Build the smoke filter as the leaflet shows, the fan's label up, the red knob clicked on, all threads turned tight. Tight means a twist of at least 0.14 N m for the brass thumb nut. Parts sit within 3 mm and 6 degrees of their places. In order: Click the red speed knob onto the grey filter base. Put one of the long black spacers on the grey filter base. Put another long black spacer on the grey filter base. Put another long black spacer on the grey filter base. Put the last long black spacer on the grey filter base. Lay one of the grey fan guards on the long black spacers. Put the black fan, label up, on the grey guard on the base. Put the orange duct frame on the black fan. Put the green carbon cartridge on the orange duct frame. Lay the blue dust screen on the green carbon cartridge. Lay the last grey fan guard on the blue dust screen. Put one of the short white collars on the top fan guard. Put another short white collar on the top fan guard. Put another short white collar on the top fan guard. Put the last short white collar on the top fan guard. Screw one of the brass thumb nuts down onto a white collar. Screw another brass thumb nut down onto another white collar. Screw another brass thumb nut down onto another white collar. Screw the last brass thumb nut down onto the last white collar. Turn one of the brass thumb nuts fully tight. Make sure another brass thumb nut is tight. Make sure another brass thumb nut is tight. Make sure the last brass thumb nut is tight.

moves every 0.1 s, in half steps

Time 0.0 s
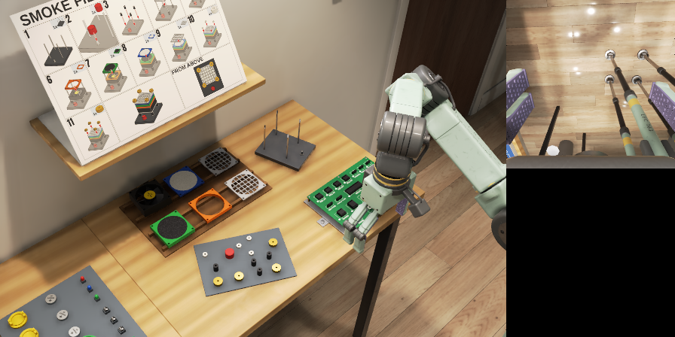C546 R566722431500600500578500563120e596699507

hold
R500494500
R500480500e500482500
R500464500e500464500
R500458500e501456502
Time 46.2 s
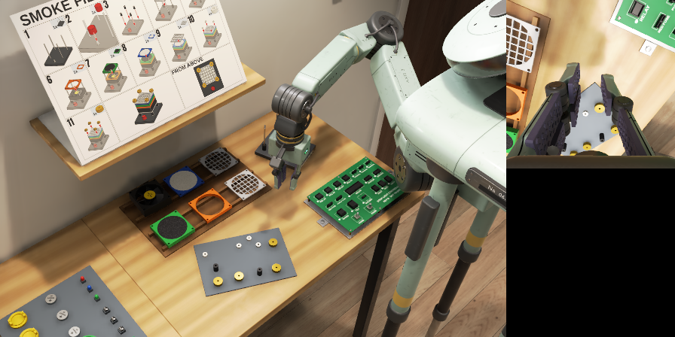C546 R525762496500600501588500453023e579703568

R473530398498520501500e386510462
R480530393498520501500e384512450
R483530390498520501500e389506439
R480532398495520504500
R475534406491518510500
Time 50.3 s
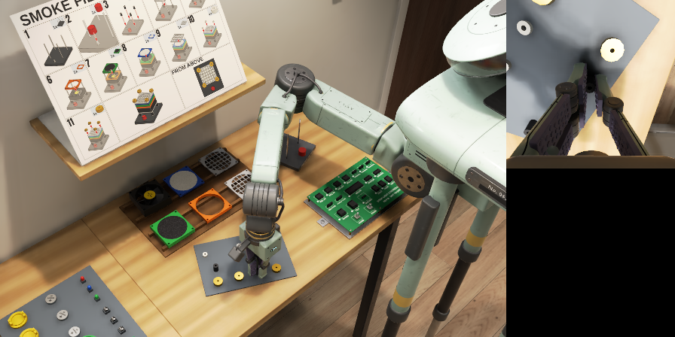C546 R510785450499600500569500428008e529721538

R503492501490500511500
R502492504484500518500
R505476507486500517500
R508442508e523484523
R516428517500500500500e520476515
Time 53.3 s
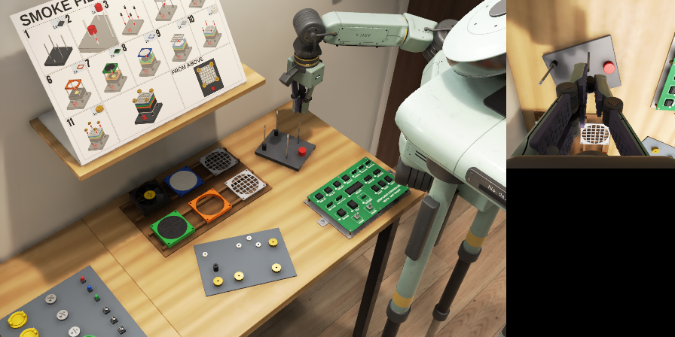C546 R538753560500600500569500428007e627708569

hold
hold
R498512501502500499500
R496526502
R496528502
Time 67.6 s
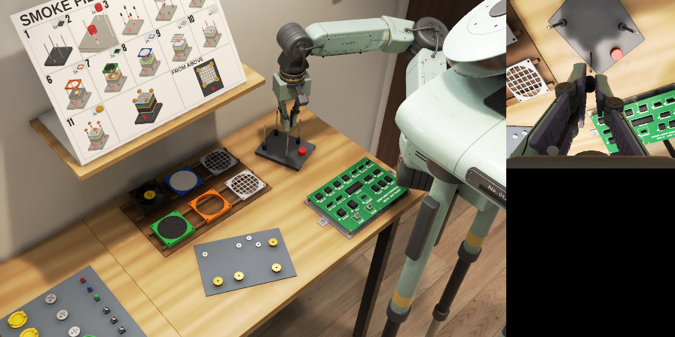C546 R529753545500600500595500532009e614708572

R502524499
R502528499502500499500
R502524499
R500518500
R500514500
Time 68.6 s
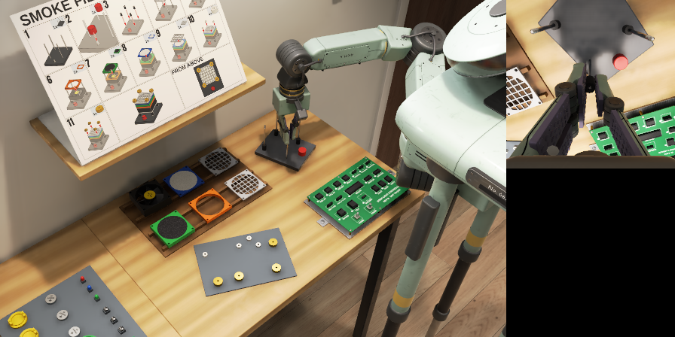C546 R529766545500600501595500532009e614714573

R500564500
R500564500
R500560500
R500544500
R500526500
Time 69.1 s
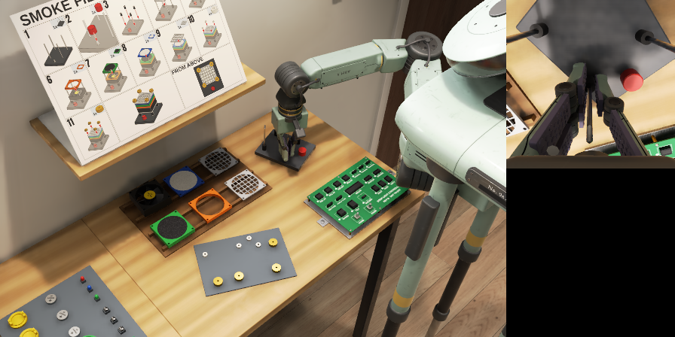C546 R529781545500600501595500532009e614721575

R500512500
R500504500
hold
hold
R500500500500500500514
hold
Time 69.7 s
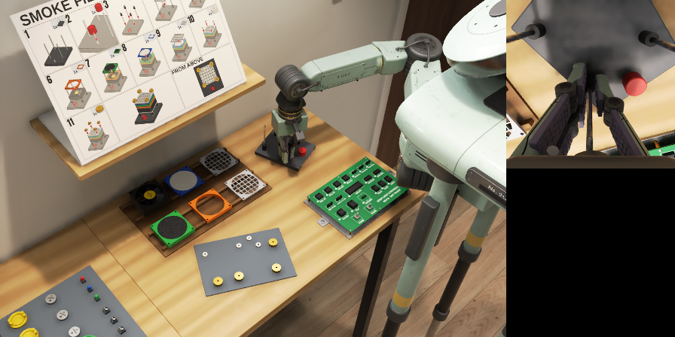C546 R529783545500600501595500532009e614722575

hold
hold
hold
hold
R500488500
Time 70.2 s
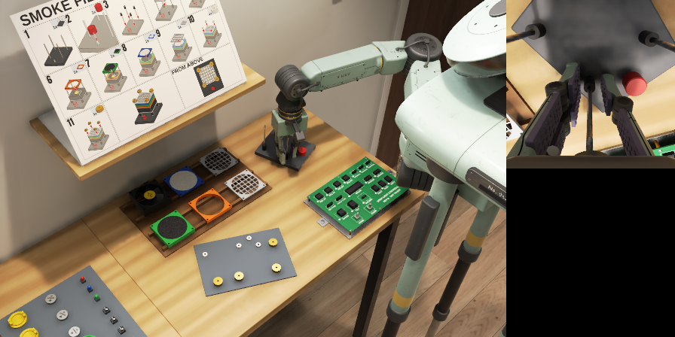C546 R529783545500600501595500532023e614722575

R500468500
R500440500
R500412500
R501396497504500505500
R501394493511500510500
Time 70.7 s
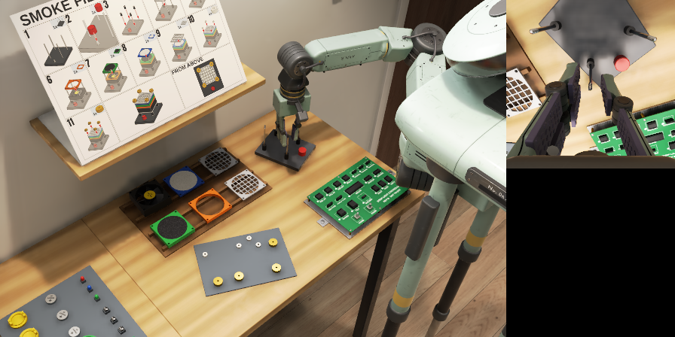C546 R529762545497600503595502532023e615714573

R505414481517496514540
R506440463520492515540
R500472445520488515540
R493500433522484515540
R475524428521482513540
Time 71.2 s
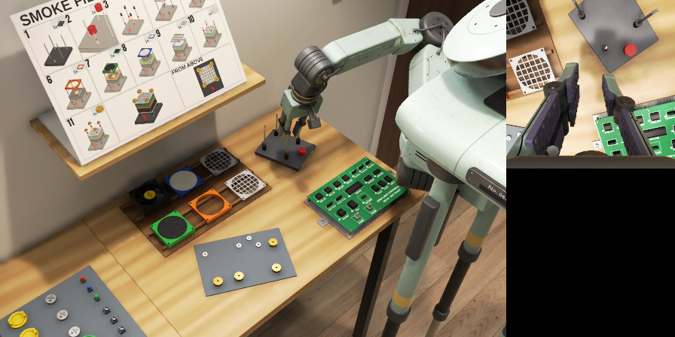C546 R529752534484597519591507541026e615703570

R453540433519480509540e408494505
R433554442514478503540e381518512
R419564450504476494540e372528506
R421562458500478491540e388524498
R428556466501478493538
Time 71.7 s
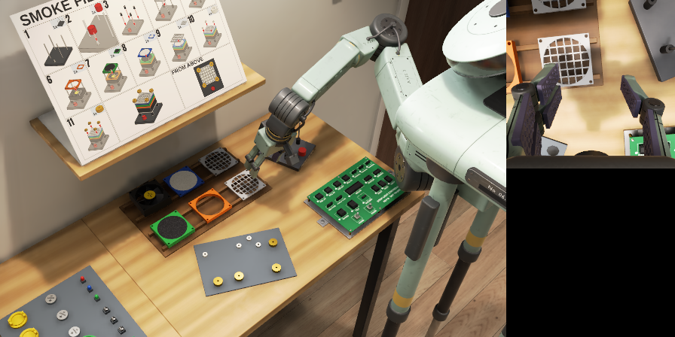C546 R511768518480595525580502559072e587705570

R444544476503482497500
R461532484501488497500
R476518491500492500500
R490506498
hold
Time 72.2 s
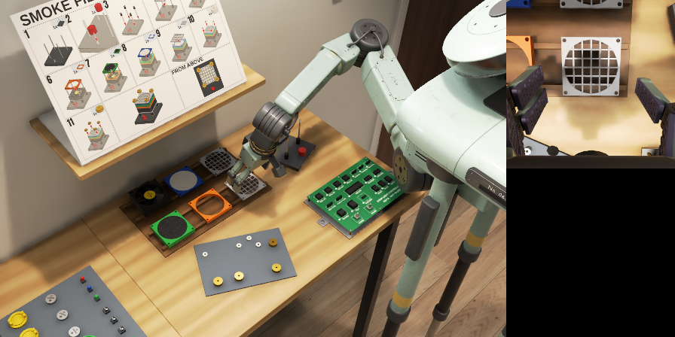C546 R503773515479595524575500566096e575708568

hold
R500500500
R497508503
R492524508
R490534511
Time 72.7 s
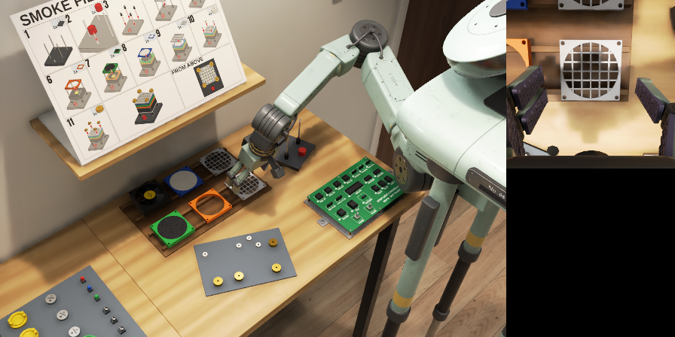C546 R502776516479595524575500566096e576709569

R489538514497502499500
R490528511493502494500
R494516507489500490500
R497506503485498487500
R499504503483500486500
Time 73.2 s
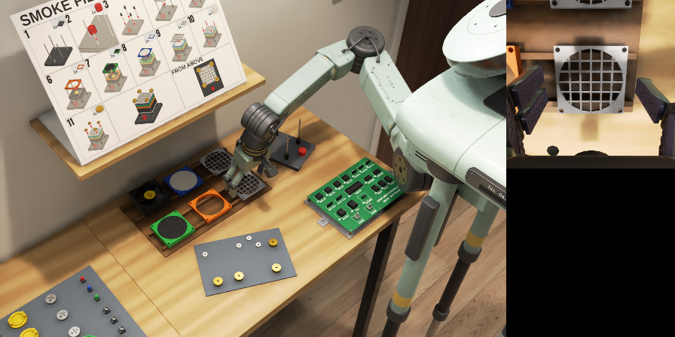C546 R501782518487598515575500566096e575714570

R499504503483500486500
R498504501482500484500
R498502501485500487500
R498502501487500490500
R500504500491500493500
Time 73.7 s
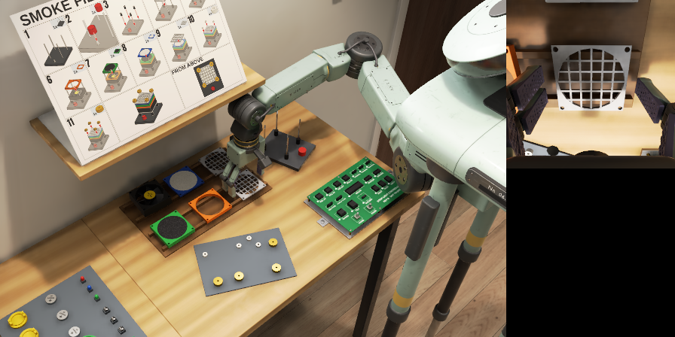C546 R500782519498600503575500566096e574719571

R501508502496500495500
R500508500498500496500
hold
R500502500
hold
R500500500501500502475
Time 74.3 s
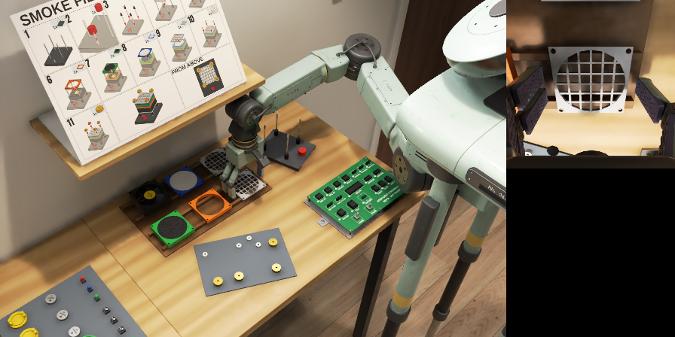C546 R500784519500600500575500566096e574720571

hold
R500500500500500500500
hold
R500500500
hold
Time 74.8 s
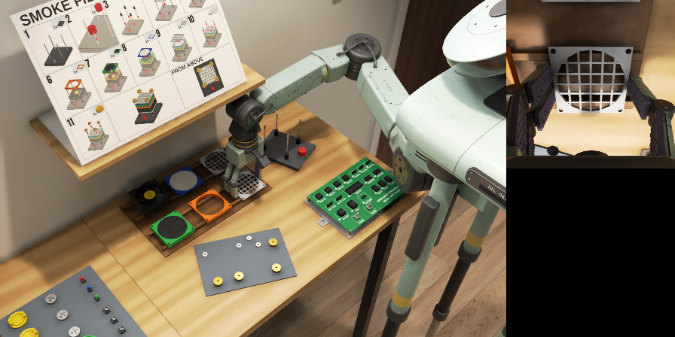C546 R500784519500600500575500566080e574720571

hold
hold
R500498500501500502500
R500494500504500505500
R502490499511500510500
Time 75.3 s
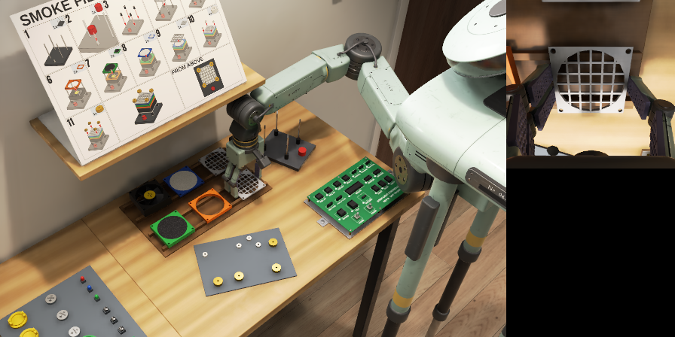C546 R500783519499600501575500566079e574720571

R501488497517500514500
R503488497521500519500
R503490497522500521500
R503488497523500518500
R501484497521500517500
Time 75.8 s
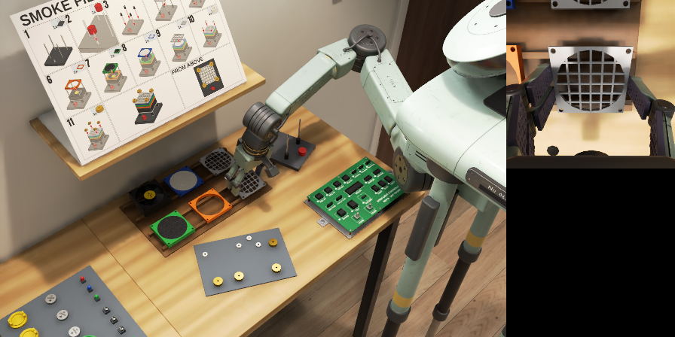C546 R501781518484597517575501566079e575712569

R506462499517500514500
R514432503510498509500
R534418507505496502500
R558426514506490499500
R579438527507484495500e593486514
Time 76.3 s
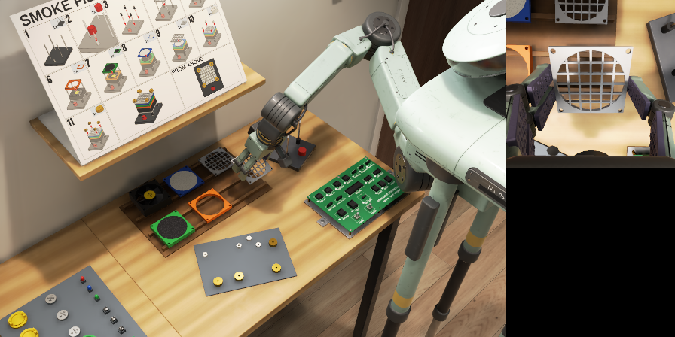C546 R508765519475593528573499568079e584702569

R587448541502482490500e610508518
R581456552496484486500
R567466558490486482500
R545476559484488479500
R528486560482490477500
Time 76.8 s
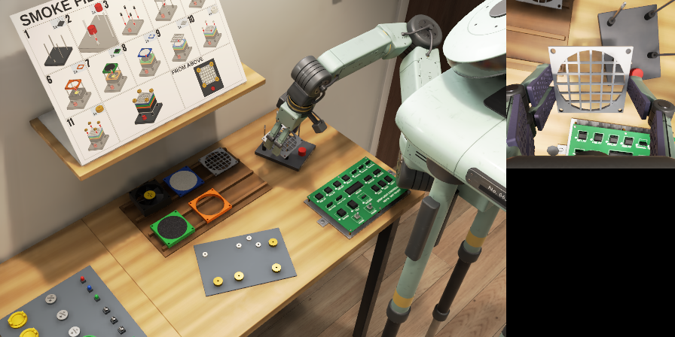C546 R525754530480595522563495578079e610708572

R514494563480490478500
R504500570480490478500e518508501
R496504576480488480500e510492498
R489506575487488486500e498498501
R488508564492488492500
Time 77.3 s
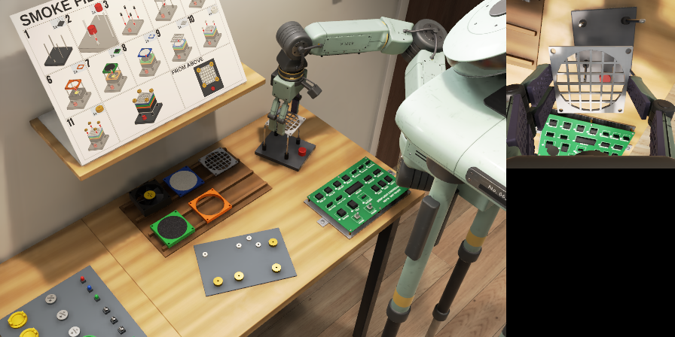C546 R527754550498600502553499585079e613711573

R490508548496492495500
R492504527499496498500
hold
R499500503
hold
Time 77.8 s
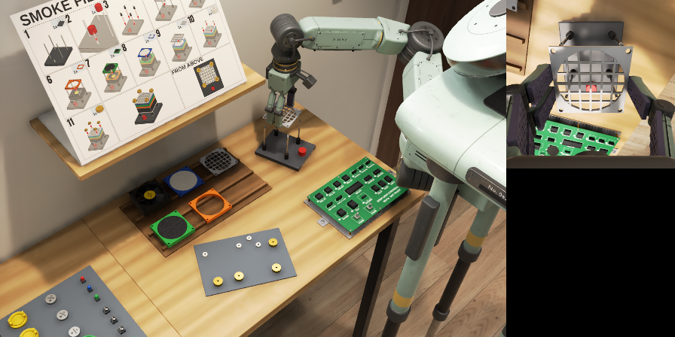C546 R525755557500600500550500587079e612713573

hold
R502510499
R502522499
R502526499
R502522499
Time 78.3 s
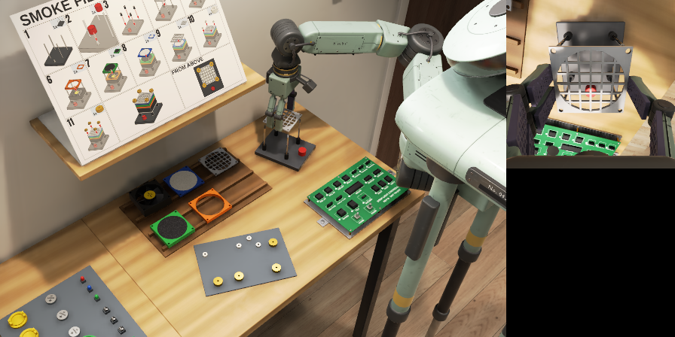C546 R525758557500600500550500587079e612714574

R500516500501498502500
R500512500
R500510500500500500500
R500510500
R500512500
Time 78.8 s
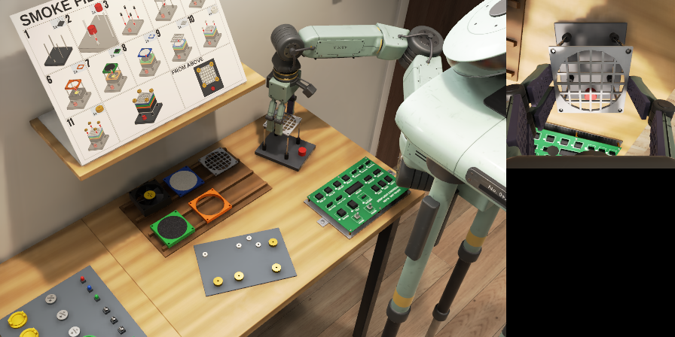C546 R525762557500600500549500587079e613716574

R500514500
R500512500
R499508503
R498504501
R499502498
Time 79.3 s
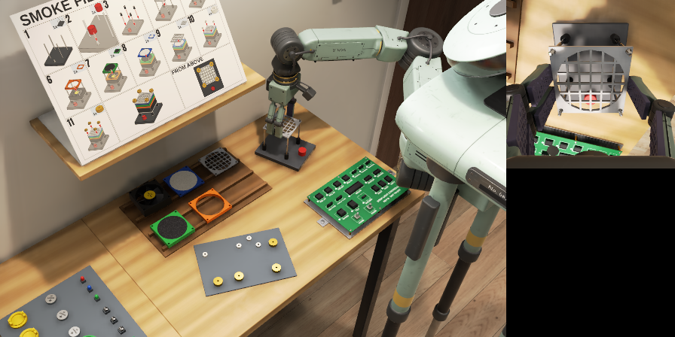C546 R525764557500600500549500587079e613718574

hold
R502500499
R503500501500502500500
hold
R500502500500500500500
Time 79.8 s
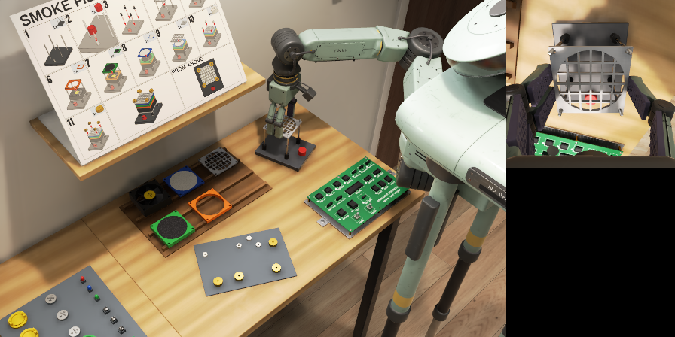C546 R526764557500600500550500587079e613718574

R500506500
R498516501
R498528501
R500540500
R500548500
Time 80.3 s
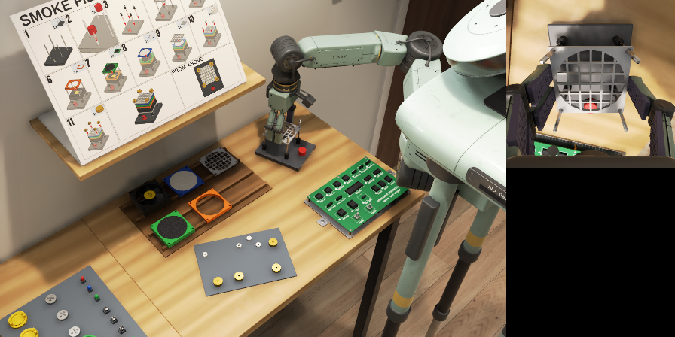C546 R525771557500600500550500587079e614720575

R500546500
R500542500
R500530500
R500520500
R500508500
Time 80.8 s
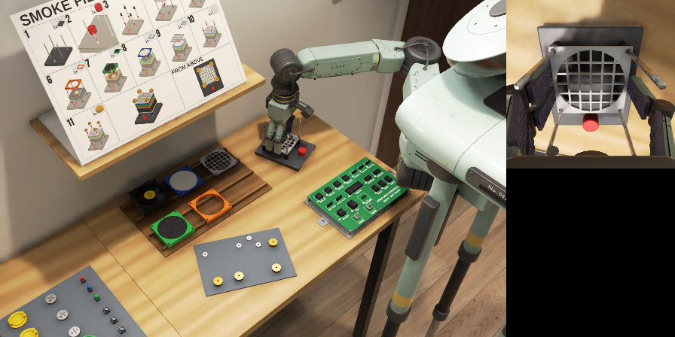C546 R525779557500600500550500587079e614725575

hold
hold
hold
R500502500500498500516
hold
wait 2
